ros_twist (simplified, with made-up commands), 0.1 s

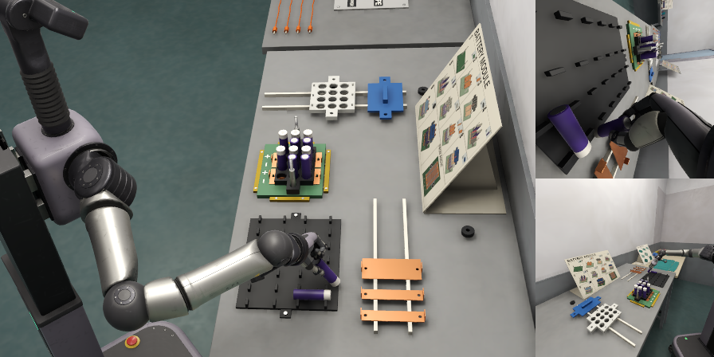R 390 -450 66, 38 -32 -87, 63 77 -1, 10, tips 13 23 104, 13 54 105, 6 37 59, -8 35 53. Base. Camera -195 -1310 1263, 36 65 -67, 82 -56 -9

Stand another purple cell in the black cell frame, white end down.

twist: {linear: {x: 0.000, y: 0.000, z: 0.089}, angular: {x: 0.00, y: 0.00, z: 0.00}}
gripper: {position: 0.000}
thumb: {thumb_x: 0.000, thumb_y: 0.000, thumb_z: 0.000}
index: {index_x: 0.000, index_y: 0.000, index_z: 0.000}
middle: {middle_x: 0.000, middle_y: 0.000, middle_z: 0.000}
ring: {ring_x: 0.000, ring_y: 0.000, ring_z: 0.000}
cmd_vel: {linear: {x: 0.000, y: 0.000}, angular: {z: 0.00}}
